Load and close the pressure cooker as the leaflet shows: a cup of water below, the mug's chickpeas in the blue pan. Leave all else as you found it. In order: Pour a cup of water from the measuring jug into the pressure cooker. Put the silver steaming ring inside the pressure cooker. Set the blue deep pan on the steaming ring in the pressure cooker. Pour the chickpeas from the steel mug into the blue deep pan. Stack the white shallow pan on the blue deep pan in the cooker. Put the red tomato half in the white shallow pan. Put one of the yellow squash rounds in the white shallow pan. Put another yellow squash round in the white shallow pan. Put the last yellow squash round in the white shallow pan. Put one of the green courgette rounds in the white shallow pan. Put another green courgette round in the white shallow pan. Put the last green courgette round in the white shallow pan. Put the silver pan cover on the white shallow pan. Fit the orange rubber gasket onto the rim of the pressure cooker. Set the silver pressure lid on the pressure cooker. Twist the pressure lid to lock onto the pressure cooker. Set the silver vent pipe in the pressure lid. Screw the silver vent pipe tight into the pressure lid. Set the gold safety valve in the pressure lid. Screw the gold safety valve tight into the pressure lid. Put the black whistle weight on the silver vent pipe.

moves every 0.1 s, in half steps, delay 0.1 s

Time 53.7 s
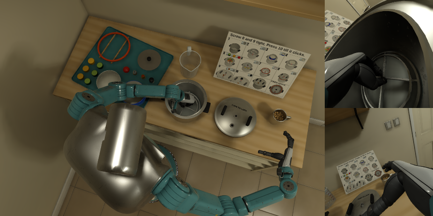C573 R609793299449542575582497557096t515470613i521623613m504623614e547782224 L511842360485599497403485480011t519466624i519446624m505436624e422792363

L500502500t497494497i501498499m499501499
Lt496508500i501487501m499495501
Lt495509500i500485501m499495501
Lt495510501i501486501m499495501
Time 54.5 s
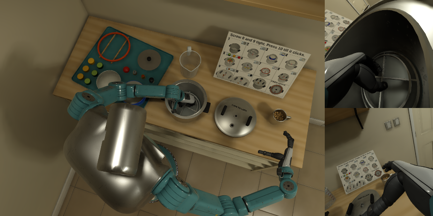C573 R609793299449542575582497557096t515470613i521623613m504623614e547782224 L511842360484599497403484480033t515477624i521429625m504430625e423792363

L500498500
L500488500
L500476500
L500460500
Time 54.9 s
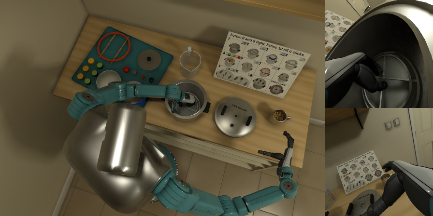C573 R609793299449542575582497557096t515470613i521623613m504623614e547782224 L511840360485599497403484480030t515476624i521431625m504431625e423792364

L500444500
L500422500
L500406500e517474527
L500396500e523468529
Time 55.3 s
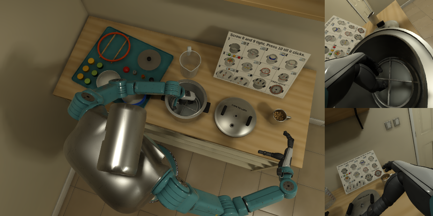C573 R609793299449542575582497557096t515470613i521623613m504623614e547782224 L511824360485599497403485480030t515476624i521431625m504431625e425788368

L500396500
L500404500
L500420500
L500444500
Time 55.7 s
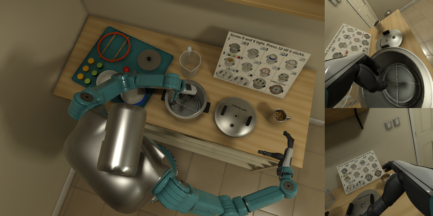C573 R609793299449542575582497557096t515470613i521623613m504623614e547782224 L511806360485599497403484480030t515476624i521431625m504431625e429783371

L500466500
L502484501
hold
L500500500
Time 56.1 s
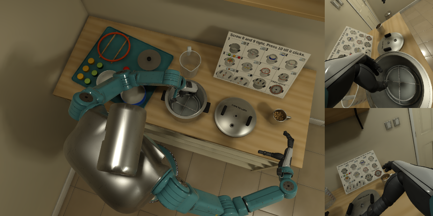C573 R609793299449542575582497557096t515470613i521623613m504623614e547782224 L511799360484599497403484480030t515476624i521431625m504431625e432780373

hold
hold
L490498502500502500500t500501500i500499500m500499500
L478496506500508500500
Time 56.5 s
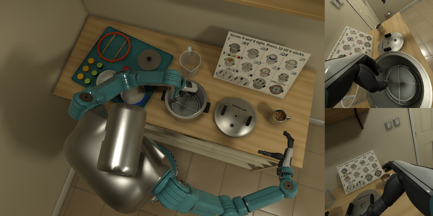C573 R609793299449542575582497557096t515470613i521623613m504623614e547782224 L511799360484599497403484480030t515476624i521431625m504431625e432780373

L457490515501514503500
L437486522502522505500
L419484527501528507500
L408484529501532507500
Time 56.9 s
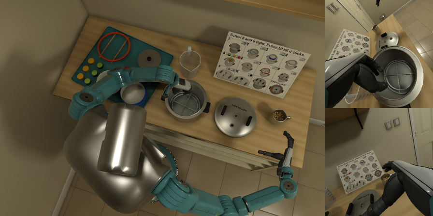C573 R609793299449542575582497557096t515470613i521623613m504623614e547782224 L500797363482598500402482492032t515477624i521430625m504430625e426780377

L403484531503534508500
L401484530502536510500
L398488531502536510500
L398494531502534510500
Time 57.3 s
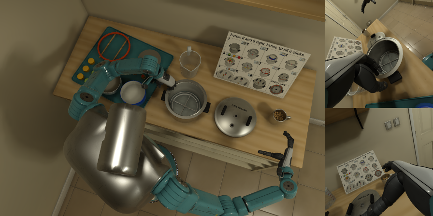C573 R609793299449542575582497557096t515470613i521623613m504623614e547782224 L480793370478597507404477516032t515477624i521430625m504430625e409776383

L400504532502534510500
L400518532501534509500
L405534532501534509500
L408544529501532509500
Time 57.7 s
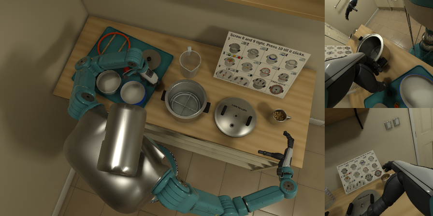C573 R609793299449542575582497557096t515470613i521623613m504623614e547782224 L458795377475596515412472539032t515477624i521430625m504430625e388771385

L413554527503530508500
L418560526503528508500
L421566524501528507500
L425566523502526505500
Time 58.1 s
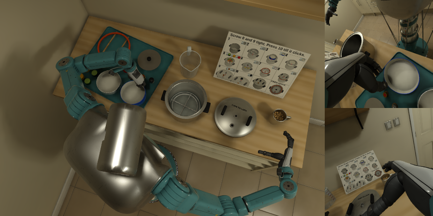C573 R609793299449542575582497557096t515470613i521623613m504623614e547782224 L440807383474594522424466556032t515477624i521430625m504430625e368764381

L433562522502524505500
L443552518502520505500
L460538512501514503500
L477524508501508503500
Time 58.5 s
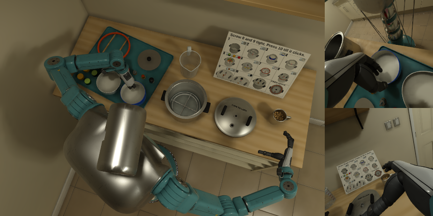C573 R609793299449542575582497557096t515470613i521623613m504623614e547782224 L427819387475593527436463567032t515477624i521430625m504430625e358756378

L490512504
hold
hold
hold
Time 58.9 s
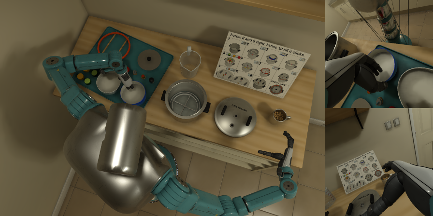C573 R609793299449542575582497557096t515470613i521623613m504623614e547782224 L425822388475593528438463569032t515477624i521430625m504430625e357754377

hold
Lt499507500i500509501m500510501
Li500518494m501518492
Li500519494m501518492
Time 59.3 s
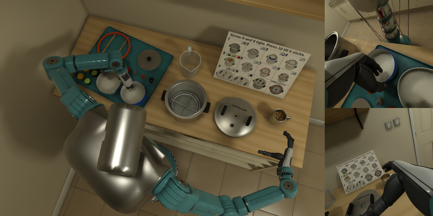C573 R609793299449542575582497557096t515470613i521623613m504623614e547782224 L425822388475593528438463569031t514480624i521434626m504435626e357754377

Lt500503500i499518493m501517491
Li499516491m501515489
Li499513492m501513489
Li500508494m500508491
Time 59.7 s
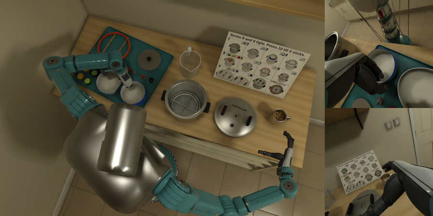C573 R609793299449542575582497557096t515470613i521623613m504623614e547782224 L425821388475593528437463568011t514484624i520458615m505458612e357754377

Li500504494m500505492
Li500503495m500503493
Li500502495
Li500502495
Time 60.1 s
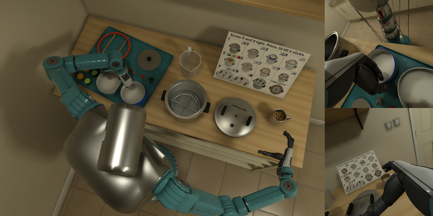C573 R609793299449542575582497557096t515470613i521623613m504623614e547782224 L425821388475593528437463568005t514484624i520465608m505464602e357754377

Li500502495m500500499
L500502500
L500512500
L503526499
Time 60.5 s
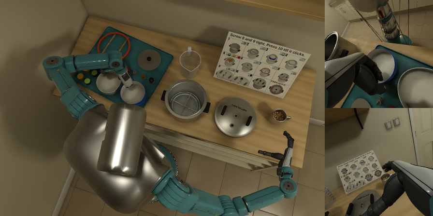C573 R609793299449542575582497557096t515470613i521623613m504623614e547782224 L425822388475593528438463569004t514484624i520467602m505465600e357755377

L503544499
L504558500500502500500
L503562499
L500554500
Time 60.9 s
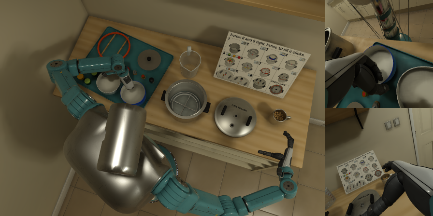C573 R609793299449542575582497557096t515470613i521623613m504623614e547782224 L425832388475593528438463569004t514484624i520467602m505465600e358760376

L500542500
L500530500
L498518499i499498503
L500508500
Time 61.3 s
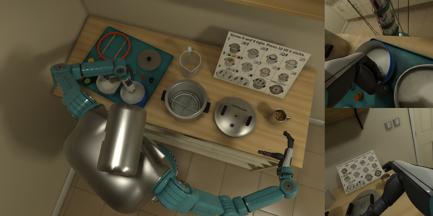C573 R609793299449542575582497557096t515470613i521623613m504623614e547782224 L425840388475593528438463569004t514484624i520467602m505465600e360765374

Li499499502
hold
Lt500501500i501500500
Lt502485500i501501499
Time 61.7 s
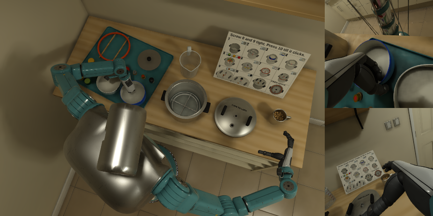C573 R609793299449542575582497557096t515470613i521623613m504623614e547782224 L425841388475593528438463569004t514484624i519466604m505465600e360766374

Lt502481499
Lt502481499
Lt501479497i499501498
Lt502479497i499503497
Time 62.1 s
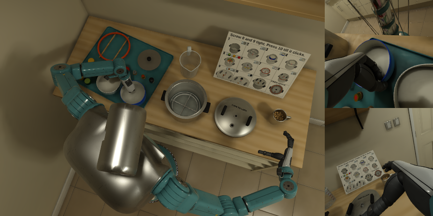C573 R608793299449542575582497557096t515470613i521623613m504623614e547782224 L425840388475593528438463569000t515476625i520465604m505464600e360766374

Li498505495
Lt502479496i499507494
Lm501502500
Li499505496m501503500
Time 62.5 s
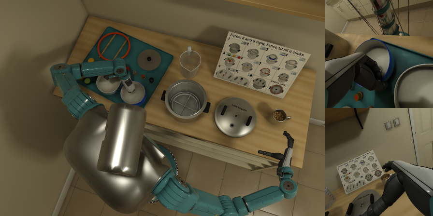C573 R609793299449542575582497557096t515470613i521623613m504623614e547782224 L425840388475593528438463569000t515475626i519464604m505463601e360766374

hold
hold
L499492497m499502499
L498478499t502482497m499502498
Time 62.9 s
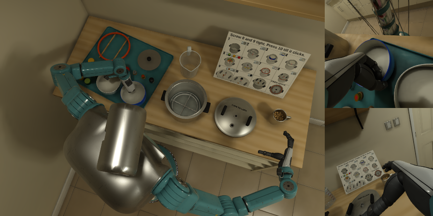C573 R609793299449542575582497557096t515470613i521623613m504623614e547782224 L425840388476593528438463569000t515474625i519464604m506463602e360766374

L499452502m499503497
L502430501i499504496
L505408498500498500500
L512398496
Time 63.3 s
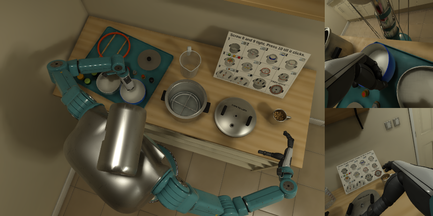C573 R609793299449542575582497557096t515470613i521623613m504623614e547782224 L426829388475593528438463569000t515475626i519463605m505463602e359761376

L525394493500494500500
L540398488498492499500
L553404483497490501500
L560412480497488501500
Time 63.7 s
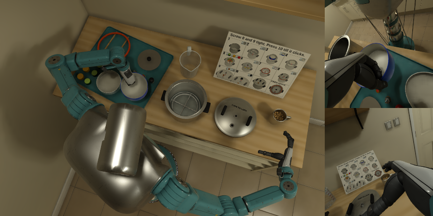C573 R609793299449542575582497557096t515470613i521623613m504623614e547782224 L432807386474593527435463566000t515474626i519463605m505463601e360755380

L567416478500486500500
L573420476500484500500
L580430475500482500500e597496542
L588442471498482499500e595470543
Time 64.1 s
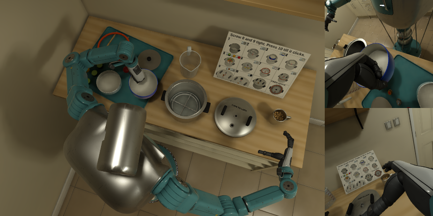C573 R608793299449543575582497557096t515470613i521623613m504623614e547782224 L446789381471593524428462559000t515474626i519463605m505463601e377762387

L595462468499480497500e597472533
L601482466499478497500e599480522
L603502467501478498500e598494510
L602516469501478498500e597508497
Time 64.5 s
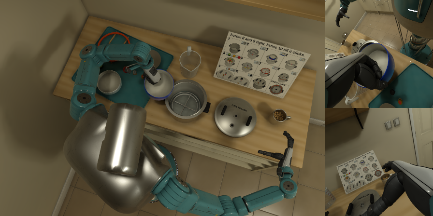C573 R609793299449543575582497557096t515470613i521623613m504623614e547782224 L466783374467593519421462548000t515474626i519463605m505463601e398757394

L602526469499480497500e593518484
L598532467499480497500e586518480
L588532470501482498500
L575530475501484498500
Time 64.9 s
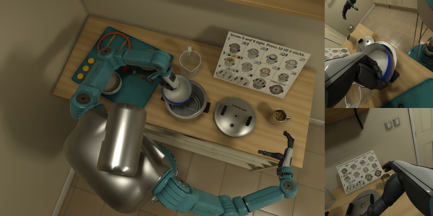C573 R609793299449542575582497557096t515470613i521623613m504623614e547782224 L487789367464592514415462535000t515474626i519463605m505463601e419759392

L553522483499488497500
L530514491
L512506496499498497500
hold
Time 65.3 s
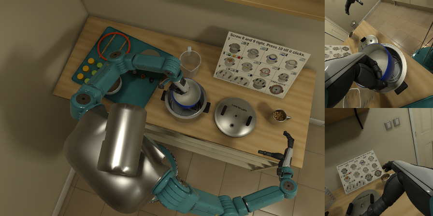C573 R609793299449542575582497557096t515470613i521623613m504623614e547782224 L497793363464592511412462529000t515474626i519463605m505463601e429761388

L502500501
L500500500501500498500
hold
L500498500
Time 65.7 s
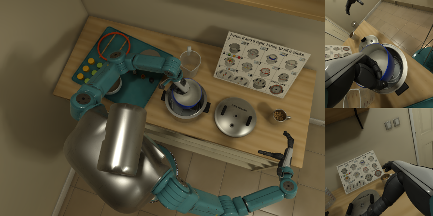C573 R609793299449542575582497557096t515470613i521623613m504623614e547782224 L497793363464593511412462529000t515474626i519463605m505463601e429761388

hold
hold
L502510496
L503522493
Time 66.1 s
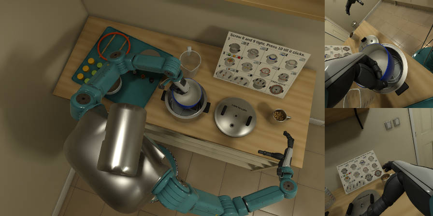C573 R609793299449542575582497557096t515470613i521623613m504623614e547782224 L497793363464593512412463529000t515474626i519463605m505463601e429761388

L504542491
L505558493
L503568497
L504570500
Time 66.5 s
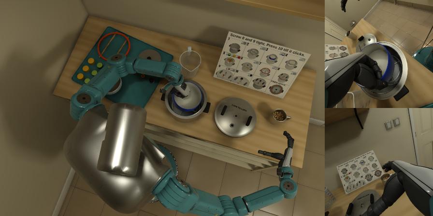C573 R609793299449542575582497557096t515470613i521623613m504623614e547782224 L498803362464593511412462529000t515474626i519463605m505463601e429765386

L503572499
L503572499
L503572499
L503568499
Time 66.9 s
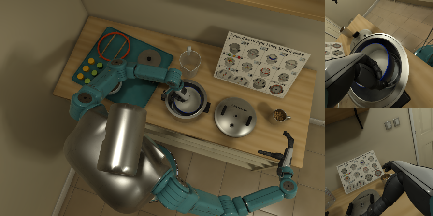C573 R609793299449542575582497557096t515470613i521623613m504623614e547782224 L499818362464593511412462529000t515474626i519463605m505463601e427772383

L498560499
L495548502
L492538503
L492532503
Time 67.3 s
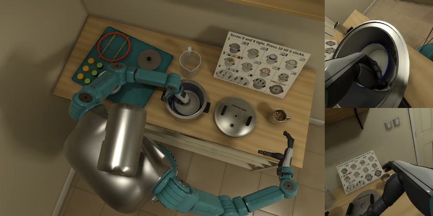C573 R609793299449542575582497557096t515470613i521623613m504623614e547782224 L498830362464593511412462529000t515474626i519463605m505463601e425776380

L495526502
L497520501
hold
hold
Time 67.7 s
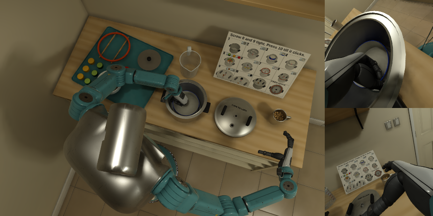C573 R608793299449542575582497557096t515470613i521623613m504623614e547782224 L497835362465593511412463529000t515474626i519462604m505463601e423778379

Lm499503498
hold
hold
L501498498i499504497
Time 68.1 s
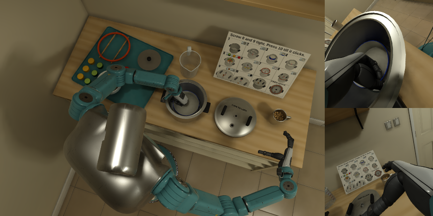C573 R608793299449542575582497557096t515470613i521623613m504623614e547782224 L497835362465593511412464529000t516474626i519462604m504463601e423778379

L503492499
hold
L501496503
L498498504
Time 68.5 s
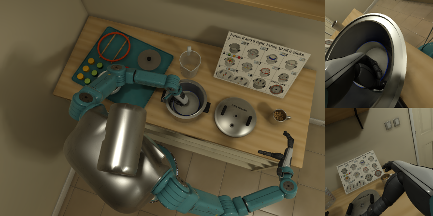C573 R609793299449542575582497557096t515470613i521623613m504623614e547782224 L497834362465593511412463529000t516474626i519462604m504463601e423778379

L495500502
L493500501
L493502501
L495502502
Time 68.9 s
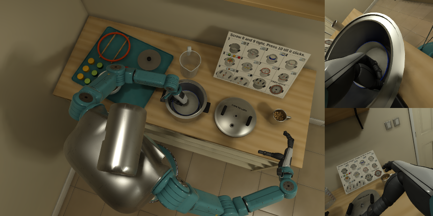C573 R609793299449542575582497557096t515470613i521623613m504623614e547782224 L496834363465593511412463529000t516473626i519462604m504463601e422778379

L496502500
L498504499
hold
L503502499
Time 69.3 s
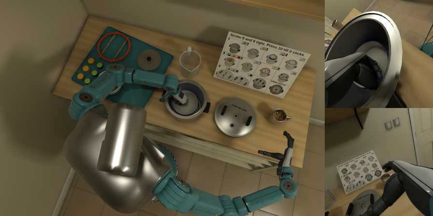C573 R609793299449542575582497557096t515470613i521623613m504623614e547782224 L496835363465593511412463529000t516474626i519462604m504463601e422778379

hold
hold
hold
Lt493506498i501498504m501494507
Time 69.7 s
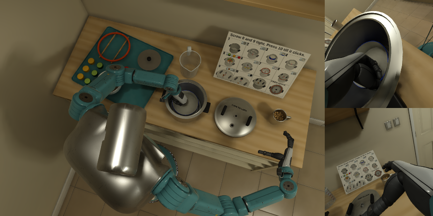C573 R608793299449542575582497557096t515470613i521623613m504623614e547782224 L496835363465593511412463529000t516474626i519462604m504463601e422778379

Li501497504m501492508
Li501496505m500492509
L500502500i500498504m500497505
Lt499502499i500500502m500501502
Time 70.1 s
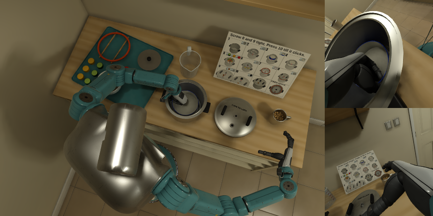C573 R609793299449542575582497557096t515470613i521623613m504623614e547782224 L496835363465593511412463529006t509478624i520459609m505456609e422778379

Lt499503499i500501502m500502502
Lt499504499i500500502m500501502
Lt498504499
Lt497504499i500499503
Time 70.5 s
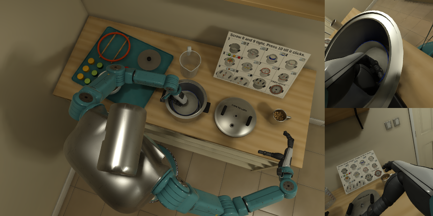C573 R609793299449542575582497557096t515470613i521623613m504623614e547782224 L496835363465593511412463529008t508480623i521459612m505457612e422778379

Lt497502498i500499502
Lt497500498
Lt497499498
L499498502t510496504i501478510m500482510
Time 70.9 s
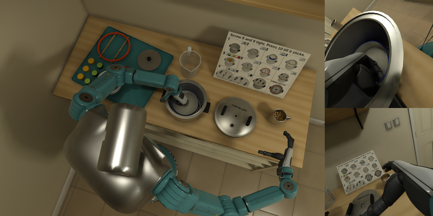C573 R609793299449542575582497557096t515470613i521623613m504623614e547782224 L496835362465593511412463529007t506479621i521458615m505457613e423778379

L499486502t513498505i501471511m499472513
L499472502t513498504m499475510
L500460500t503499500
L503450499t499500499
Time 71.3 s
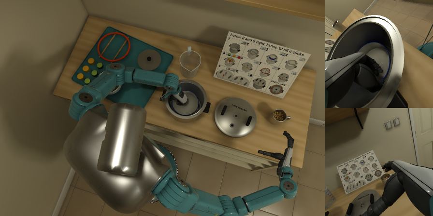C573 R609793299449542575582497557096t515470613i521623613m504623614e547782224 L496831363465593512412463529032t518477625i522431625m504431625e422777380

L510430498
L517410496
L522400494
L522402494
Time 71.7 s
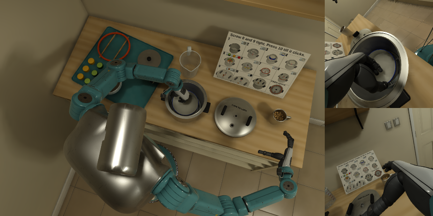C573 R609793299449542575582497557096t515470613i521623613m504623614e547782224 L498815362465593512412463529034t516477624i522429625m504429625e425772383

L517418496t499500500
L512438496e525466508
L507468499
hold
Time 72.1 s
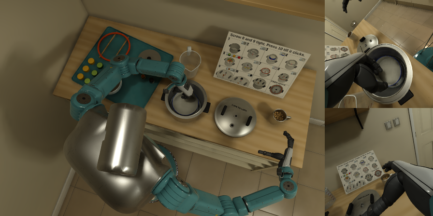C573 R609793299449542575582497557096t515470613i521623613m504623614e547782224 L502799361465593512412463529034t515478624i522429625m504429625e433764385

L500500500
hold
hold
hold
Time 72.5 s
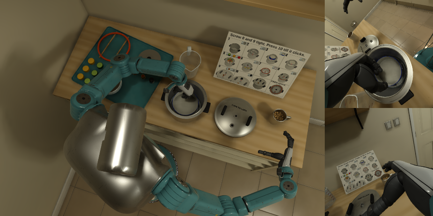C573 R609793299449542575582497557096t515470613i521623613m504623614e547782224 L502799361465593511412463529034t515478624i522429625m504429625e433764385

L493500506501496498500
L486498512501490498500
L476494522502482496500
L465492531502478494500
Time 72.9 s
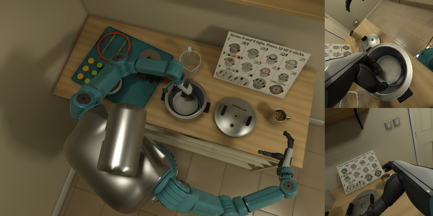C573 R609793299449542575582497557096t515470613i521623613m504623614e547782224 L500798363465593510410464525034t515478624i522429625m504429625e431764385

L453490539504472491500
L447488543505466489500
L444488546502464490500
L445486549502464490500
